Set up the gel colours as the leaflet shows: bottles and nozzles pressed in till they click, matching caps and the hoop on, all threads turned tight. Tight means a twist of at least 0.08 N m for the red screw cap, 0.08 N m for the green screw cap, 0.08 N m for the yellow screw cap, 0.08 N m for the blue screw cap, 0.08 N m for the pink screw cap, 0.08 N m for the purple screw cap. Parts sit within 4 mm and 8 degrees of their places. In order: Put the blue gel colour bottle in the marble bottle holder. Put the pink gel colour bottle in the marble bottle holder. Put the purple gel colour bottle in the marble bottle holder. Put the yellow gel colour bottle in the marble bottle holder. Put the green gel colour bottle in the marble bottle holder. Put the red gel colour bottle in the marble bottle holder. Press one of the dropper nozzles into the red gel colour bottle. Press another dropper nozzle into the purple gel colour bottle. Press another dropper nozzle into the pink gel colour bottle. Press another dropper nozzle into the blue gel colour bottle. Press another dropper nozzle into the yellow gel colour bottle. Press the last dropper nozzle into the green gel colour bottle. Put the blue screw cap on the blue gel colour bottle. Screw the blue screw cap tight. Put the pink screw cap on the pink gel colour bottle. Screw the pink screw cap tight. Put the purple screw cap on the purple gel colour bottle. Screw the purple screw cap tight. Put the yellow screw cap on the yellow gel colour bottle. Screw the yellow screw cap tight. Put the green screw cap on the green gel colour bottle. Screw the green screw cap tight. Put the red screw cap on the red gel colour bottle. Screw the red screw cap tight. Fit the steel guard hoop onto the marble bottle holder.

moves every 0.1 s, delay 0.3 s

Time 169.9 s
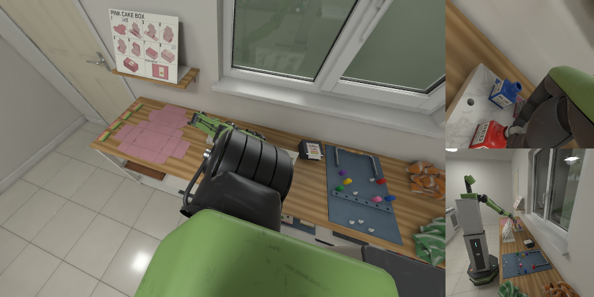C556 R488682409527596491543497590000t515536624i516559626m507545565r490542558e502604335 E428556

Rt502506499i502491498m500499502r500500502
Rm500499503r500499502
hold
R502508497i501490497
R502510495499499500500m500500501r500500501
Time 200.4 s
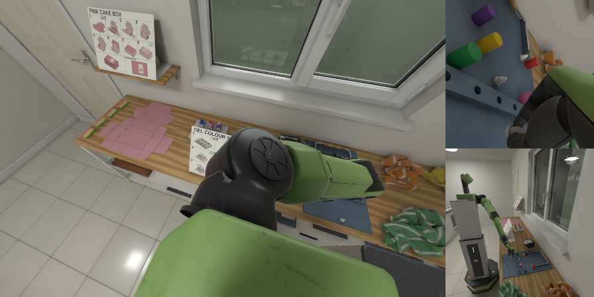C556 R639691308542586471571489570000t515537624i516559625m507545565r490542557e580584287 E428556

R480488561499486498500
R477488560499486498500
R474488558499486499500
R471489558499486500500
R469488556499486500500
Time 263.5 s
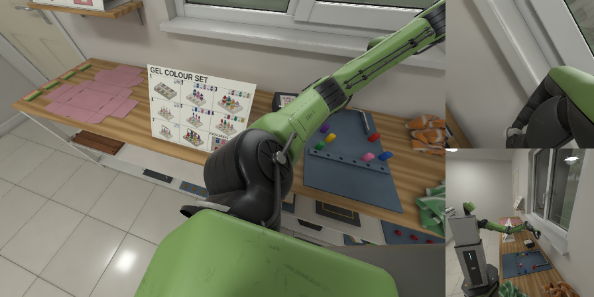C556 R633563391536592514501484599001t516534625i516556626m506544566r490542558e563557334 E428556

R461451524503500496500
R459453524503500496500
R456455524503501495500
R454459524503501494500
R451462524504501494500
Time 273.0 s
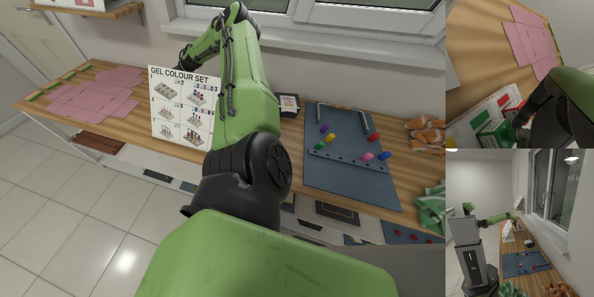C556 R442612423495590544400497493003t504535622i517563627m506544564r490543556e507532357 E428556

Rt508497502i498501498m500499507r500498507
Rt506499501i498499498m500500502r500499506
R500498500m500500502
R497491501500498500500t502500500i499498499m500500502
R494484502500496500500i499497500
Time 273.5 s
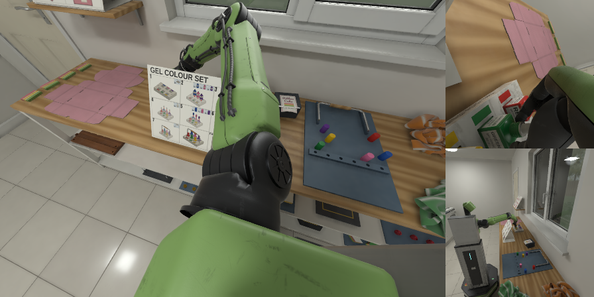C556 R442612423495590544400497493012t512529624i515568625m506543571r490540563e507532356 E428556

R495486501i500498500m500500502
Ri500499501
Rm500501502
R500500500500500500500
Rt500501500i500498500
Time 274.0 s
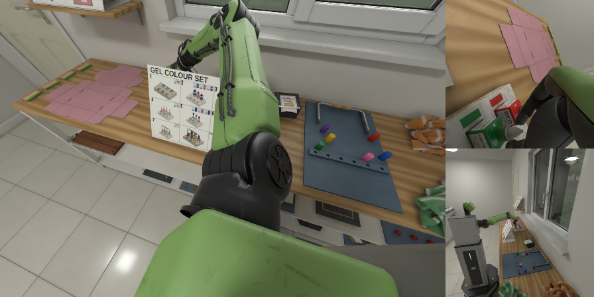C556 R441607424493590543401497490011t514529624i515566625m507543573r490540566e506530356 E428556

R501501499t501505499i501496499m499500500
R502503499t500503500i500497500
R501503499t500504500i500496500
Rt500503501
Rt500504500i500496500
R500500500t500505500i500496500
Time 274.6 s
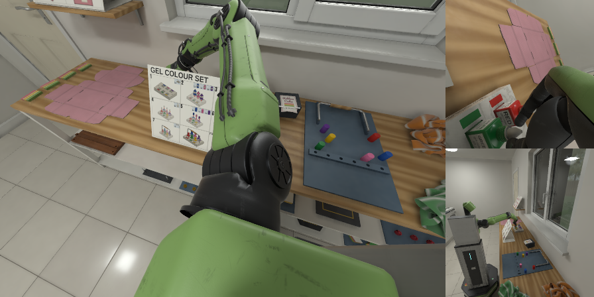C556 R441608423493590543401497490006t515532624i515563625m506543574r490540566e506531356 E428556

Rt500501499i500496500
hold
Rt501505498i501496498
Rt501510497i501492497m501500497r500501498
Rt501513496i502490496r500500497
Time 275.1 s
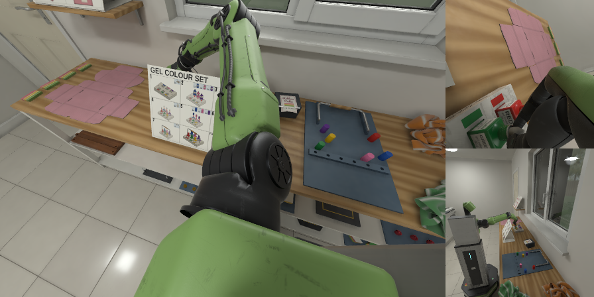C556 R441608423493590543401497490002t515534624i516559626m506543574r490540566e506531356 E428556

Rm500500497
R500499500m500500497r500500497
R500498500t501511497m500500497r500500497
R500497500500499500500i501490497m500500497
Rm500500497r500501497
R500497499500499500500
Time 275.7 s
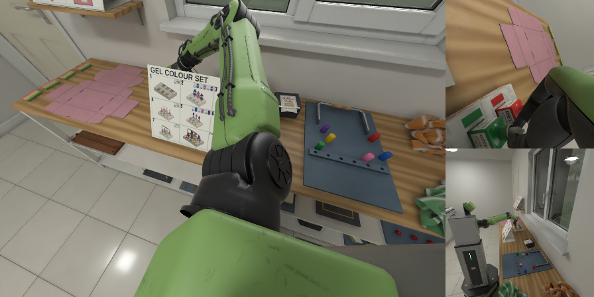C556 R441608423493590543401497490000t515536624i516558625m506544570r490540562e506531356 E428556

Ri502489496m500500497r500501497
hold
Rm500500497r500501498
Rt500508497i501492497r500501499
Rt500503499i500497499m500500501r500500501
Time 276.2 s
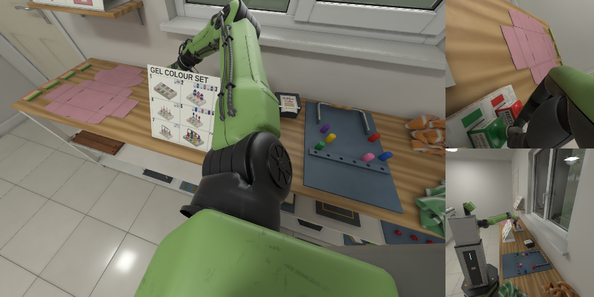C556 R441608423493590543401497488000t515536624i516558625m506544565r490541557e506531356 E428556

R500499499t500499500i500501500
Rt500498500i500502500
R500498500t500497500i500503500
R500493500499497500500t500496500i499504500
R501486501499494501500t500496500m500500502r500499503
R509479505497493501500t500488500i500511500m500498504r500499505
R520478509494496501500t500488500i500511500m500498504r500499506
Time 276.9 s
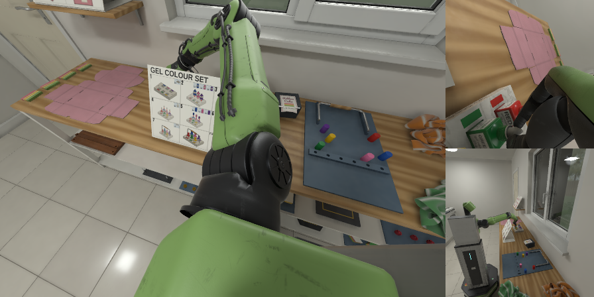C556 R441607423492590543401497488004t515533624i516561625m507544565r490542558e506531356 E428556

R535488512490502502500m500498504r500500505
R547502513488507501500m500501505
R551514510487510500500r500500502
R547520505488510499500
R537521501490509499500
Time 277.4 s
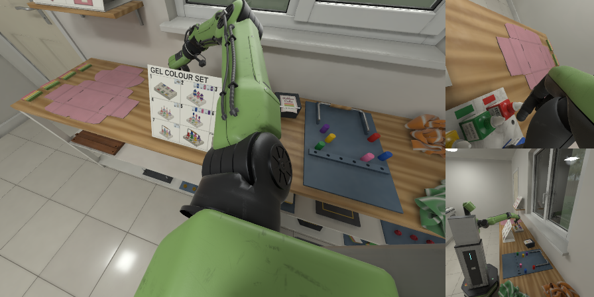C556 R451600427488594533402493484022t515520624i515574625m507542571r490540564e511534357 E428556

R528517499493507499500
R515510499
hold
hold
hold
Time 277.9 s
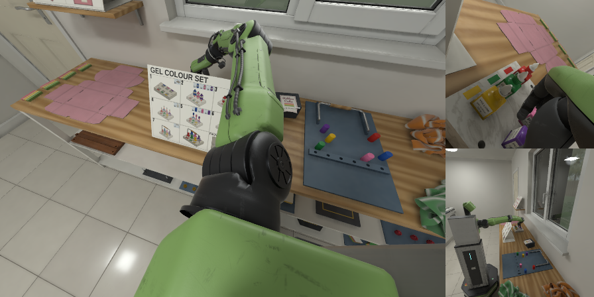C556 R471609428492598517400492500024t515519624i515574625m507543574r490540566e517541357 E428556

hold
hold
R500498499
R500494499
R500489499e500490500
R500484500e500486500
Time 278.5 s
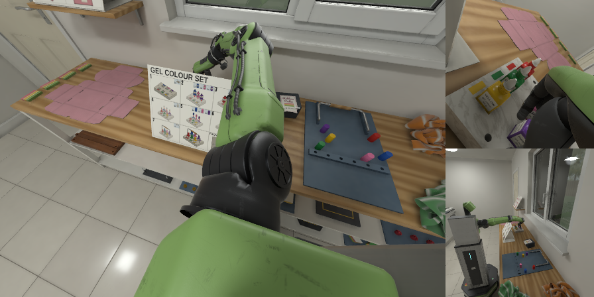C556 R472609428492598517400492501024t515519624i515574625m507543574r490540566e517541357 E428556

R500479500e500480500
R500476499e500478500
R500473499e499476500
R500471499e499475500
R500473499500501500500e499476500
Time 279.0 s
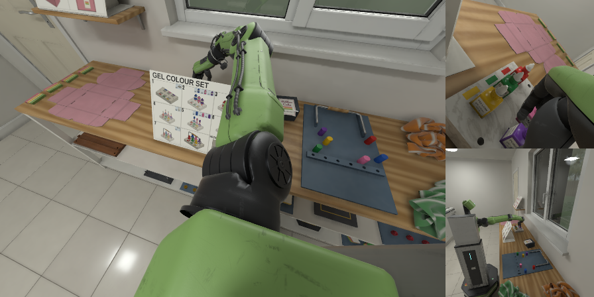C556 R472609428492598517400492500024t515519624i515574625m507543574r490540566e517539357 E428556

R500474499e499476500
R500476499e500477500
R500475499e500477500
R500475498e500477500
R500475498e500477500
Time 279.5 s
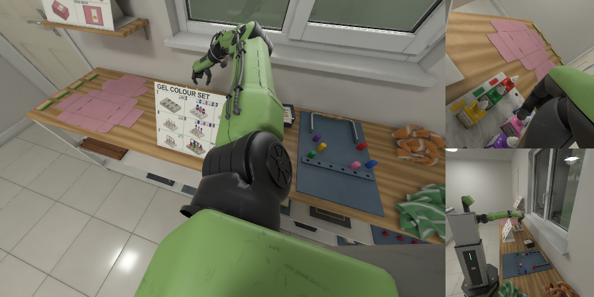C556 R472608428492598517400492501024t515519624i515574625m507543574r490540566e516539357 E428556

R500476499e500477500
R500476499e500477500
R501476499e500477500
R501476498e500477500
R500476498e500477500
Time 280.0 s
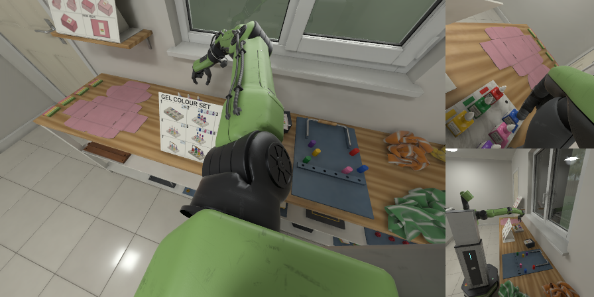C556 R472608428492598517400492501024t515519624i515574625m507543574r490540566e516539357 E428556

R500476499e500477500
R500475499e499476500
R500476499e500477500
R500476499e500477500
R500476498e500477500
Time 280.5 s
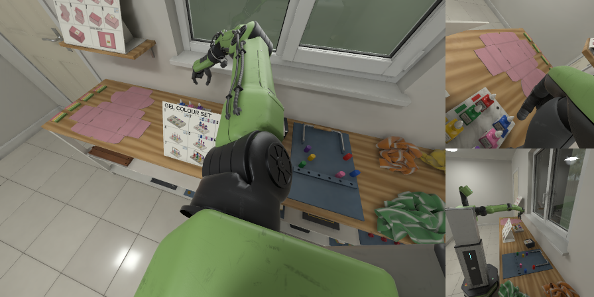C556 R472608428492598517400492501024t515519624i515574625m507543574r490540566e516539357 E428556

R500475499e500477500
R500475499e500476500
R500476499e500477500
R500477499e500477500
R500480499e501478500
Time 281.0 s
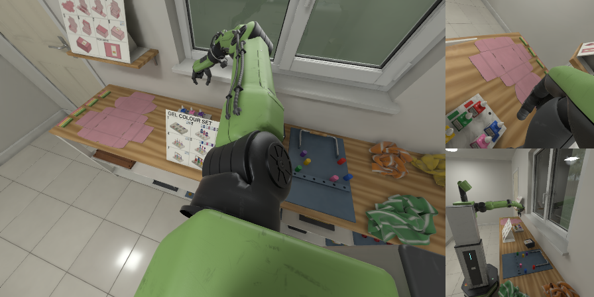C556 R472608428492598517400492501024t515519624i515574625m507543574r490540566e516539357 E428556

R500485499e501481500
R500489499500500500500e501488500
R500494499e500494500
R500497500
hold
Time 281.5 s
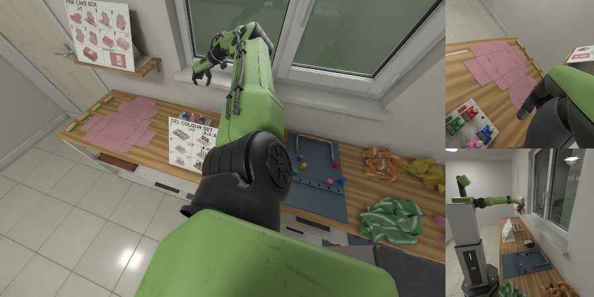C556 R472609428492598517400492501024t515519624i515574625m507543574r490540566e517540357 E428556

hold
hold
B497500500
B486500500
B471500500
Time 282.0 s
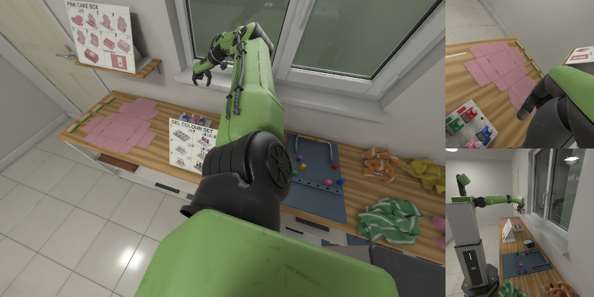C556 R472609427492598517400492501024t515519624i515574625m507543574r490540566e517541357 E428556

B456500500
B447500500
B442500500
B445500501
B452500501
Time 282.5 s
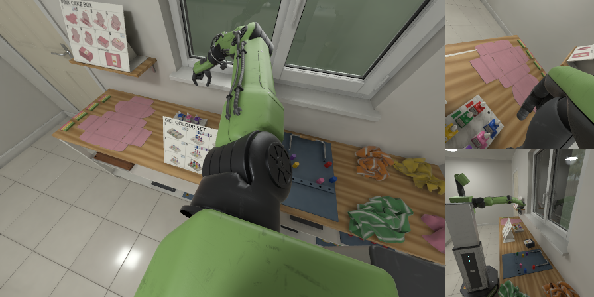C556 R472609427492598517400492501024t515519624i515574625m507543574r490540566e517541356 E428556

B466500501
B482500500
hold
R495501501
hold
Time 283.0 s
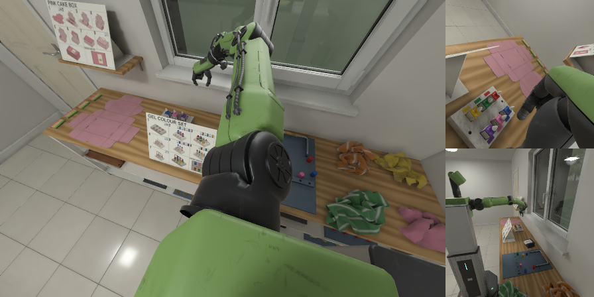C556 R471609428492598517400491501024t515519624i515574625m507543574r490540566e515541357 E428556

hold
hold
hold
hold
hold
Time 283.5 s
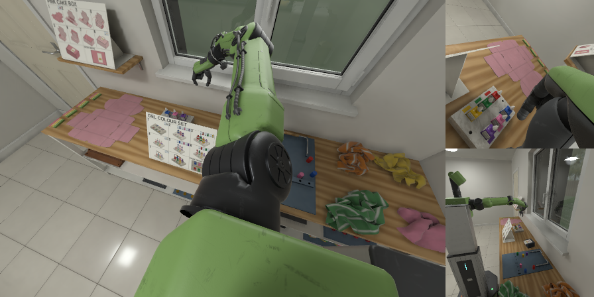C556 R472609428492598517400492501024t515519624i515574625m507543574r490540566e516541357 E428556

R512508499497503500500
R527517498494507500500
R541525496492510499500
R548529494490512499500
R552532492490513499500
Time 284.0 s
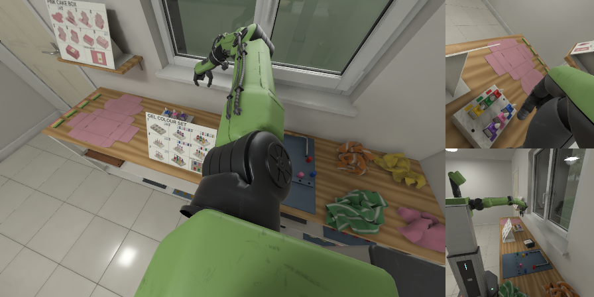C556 R477613427493599513400492506024t515519624i515574625m507543574r490540566e519543356 E428556

R553532490490514499500
R554531488490514498500
R554530487491515498500
R554529486492515498500
R554529484492515498500
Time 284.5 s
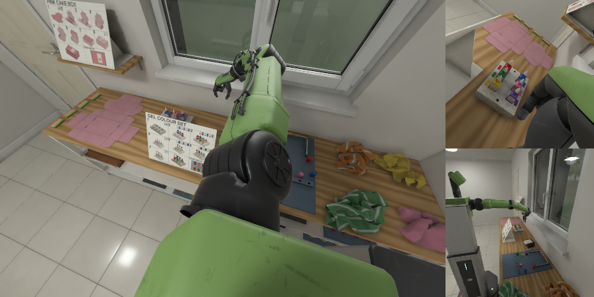C556 R503629422496600497405497530024t515519624i515574625m507543574r490540566e530553353 E428556

R554528482492515498500
R554527480493515497500
R554526479493516497500
R553526477494516497500
R553525476495516497500
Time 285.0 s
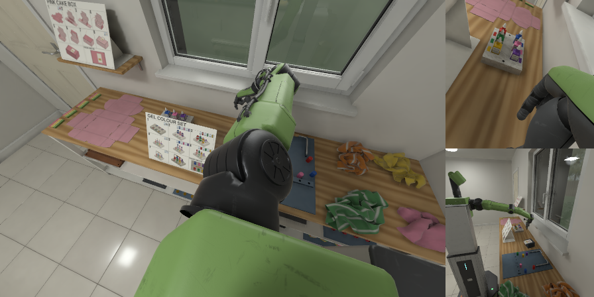C556 R531644412496599484416505554024t515519624i515574625m507543574r490540566e542562347 E428556

R553524474495516496500
R552523472495517496500
R552522471496517496500
R551522470496517496500
R551521468496518495500
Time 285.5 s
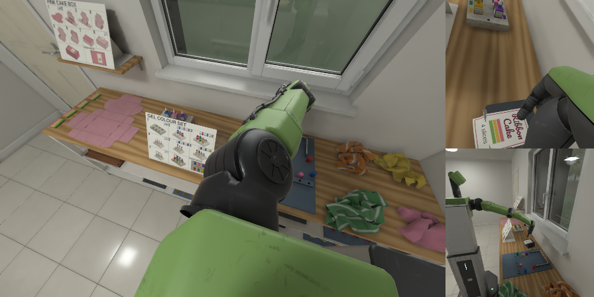C556 R559657399495597475436516575024t515519624i515574625m507543574r490540566e553570338 E428556

R551520467497518495500
R550519466498518494500
R549519464498518494500
R548518462498518493500
R548517461498518493500
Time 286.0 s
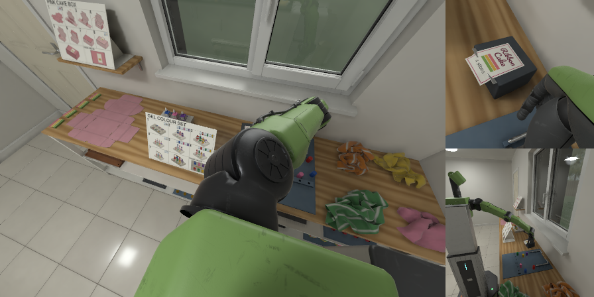C556 R585667382493596471465525590024t515519624i515574625m507543574r490540566e563575327 E428556

R546516460499519493500
R546515459499519492500
R545514458500519491500
R542513458500519491500
R539511459500518492500
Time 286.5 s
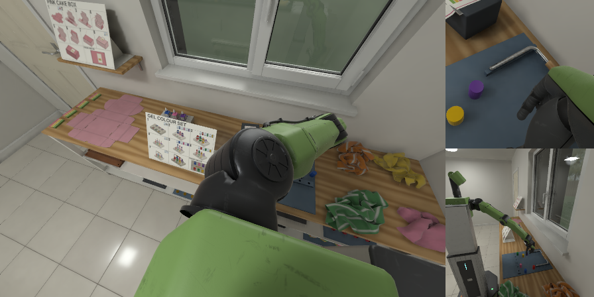C556 R609676361495595470500530595024t515519624i515574625m507543574r490540566e571579314 E428556

R531508465500515493500
R524506473501511494500
R516505481500508495500
R511503486500506496500
R506501492
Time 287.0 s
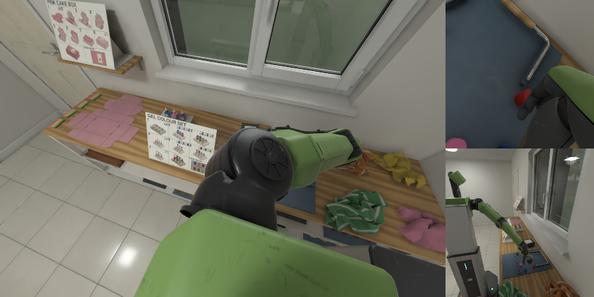C556 R627682342499596471531528591024t515519624i515574625m507543574r490540566e576581304 E428556

hold
hold
R500500500500500500500
hold
hold
R500504500501501497500
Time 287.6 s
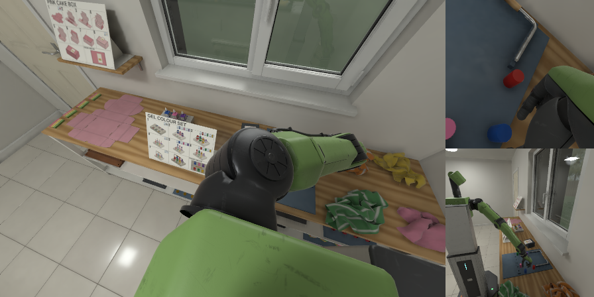C556 R630682338501596472536526589024t515519624i515574625m507543574r490540566e577581301 E428556

R499509500501501494500
R498513499502502491500
R498514499503503488500
R498513499503503486500
R498511499503503485500
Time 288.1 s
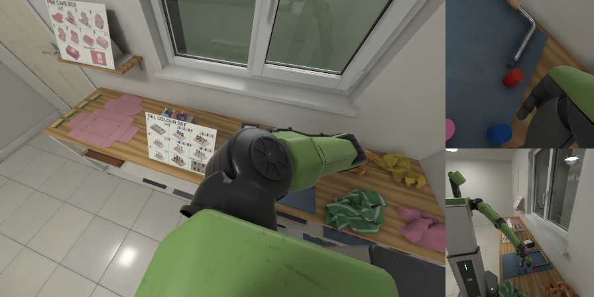C556 R630685338506596473539523589024t515519624i515574625m507543574r490540566e577581301 E428556

R498512499503502489500
R498513499502501493500
R500512500
R500510500
R500506500
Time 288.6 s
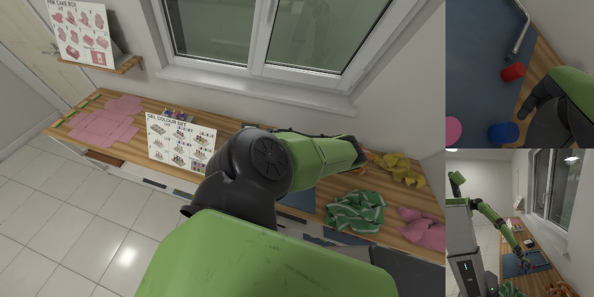C556 R630692338525594477547510588024t515519624i515574625m507543574r490540566e576584300 E428556

hold
hold
Rt500504500i500496500
Rt500505500i500495500
Rt500505500i500495500
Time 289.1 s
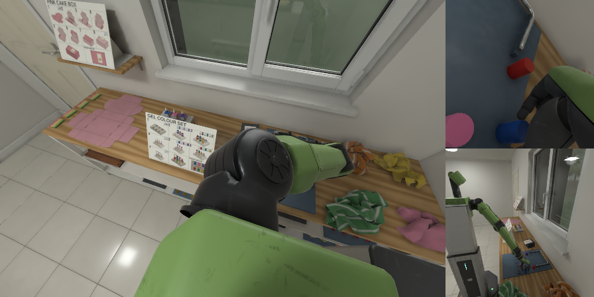C556 R630695338527594477547508588024t515519624i515574625m507543574r490540566e574589299 E428556

Rt500504500i500495500
Rt500504500i500495500
Rt500504500i500495500
Rt500504500i500495500
Rt499500500i500499500
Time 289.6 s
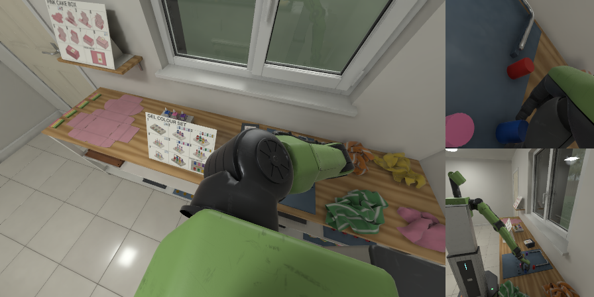C556 R630695338527594477547508588014t515526624i515567626m507543574r490540566e574589299 E428556

Rt500504499i500495499
Rt501509498i501491497m500500497r500500497
Rt501512497i501488496
Rm500500497r500500497
Rt501513497i502489497m500500497r500500497
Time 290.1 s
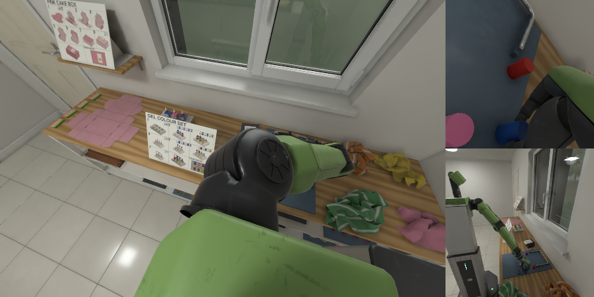C556 R630695338527594477547508588011t515527624i515564626m507543573r490540565e574589299 E428556

Rm500500497
Rm500500497r500500497
R500499500m500500497r500501497
R500493500
R500486500499500501500t502512497m500500497r500501497
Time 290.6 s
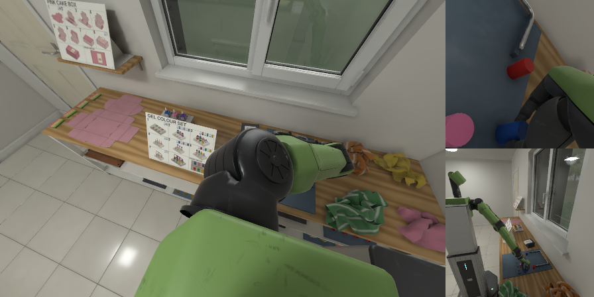C556 R630695338527594477547508588010t515528624i516564625m507543568r490540560e574589299 E428556

R501484500498499505500
R501486502498498509500
R497488507496494513500m500501498r500501499
R491488514495489514500
R481489525495482512500
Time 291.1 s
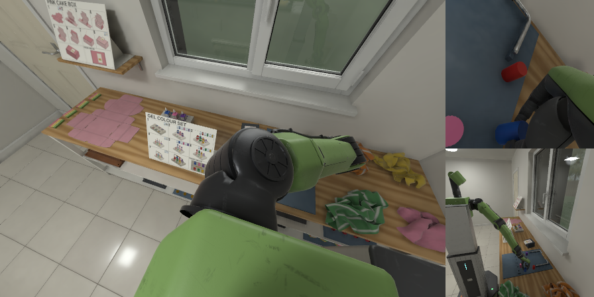C556 R630690338521595476545513588010t515528624i516564625m507544565r490542556e577582301 E428556

R472491534496477509500
R466492539497474506500
R464492539498473504500
R462492539499472503500
R462492538500472503500
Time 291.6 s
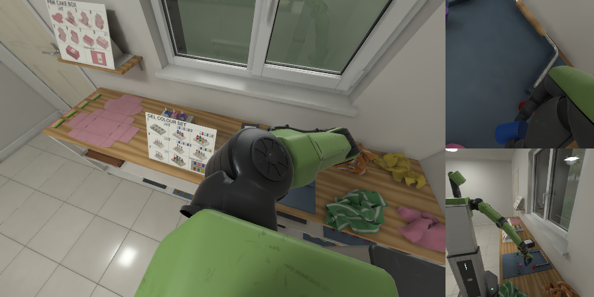C556 R619684351512595473511526596011t515528624i516564625m507545563r490543556e574581308 E428556

R461491537501472503500
R460490536502472502500
R459489535503472502500
R459488534504473502500
R459487532504473502500
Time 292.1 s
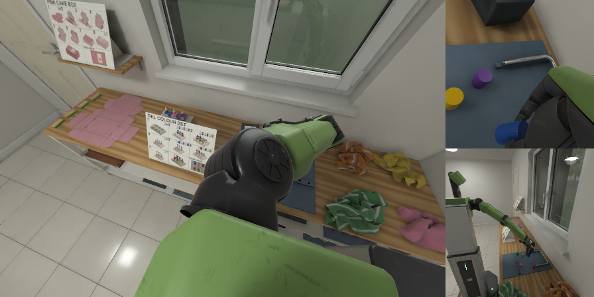C556 R600680372520596481462525589011t515528624i516564625m507545563r490543556e568579319 E428556

R459486531505473502500
R457485530506473502500
R457483529507473502500
R457482527507473502500
R458482525508473502500
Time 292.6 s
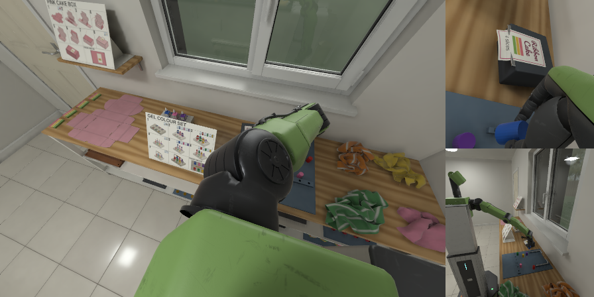C556 R579673390522598499423517561011t515528624i516564625m507545563r490543556e560577329 E428556

R458482523508474502500
R459482521508476502500
R466484517507480501500
R474488512506485501500
R486493506504491501500
